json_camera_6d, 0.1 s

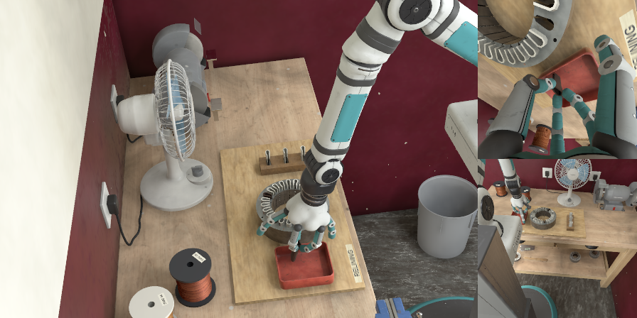R 143 200 1573, -16 75 64, 8 66 -75, 17, tips 0 -18 147, 89 -29 145, 10 13 147, -9 12 146, -89 -29 145. Camera 1288, -9 -74 -66
{"arm": {"position": [0.143, 0.200, 1.573], "rotation": [0.984, 0.066, 0.167, 0.084, 0.656, -0.750], "gripper": 0.017, "thumb": [0.000, -0.018, 0.147], "index": [0.089, -0.029, 0.145], "middle": [0.010, 0.013, 0.147], "ring": [-0.009, 0.012, 0.146], "little": [-0.089, -0.029, 0.145]}}

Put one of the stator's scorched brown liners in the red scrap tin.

{"arm": {"position": [0.144, 0.203, 1.576], "rotation": [0.983, 0.067, 0.170, 0.084, 0.658, -0.748], "gripper": 0.002, "thumb": [0.000, -0.011, 0.144], "index": [0.089, -0.030, 0.145], "middle": [0.006, 0.006, 0.143], "ring": [-0.007, 0.010, 0.145], "little": [-0.089, -0.029, 0.145]}}
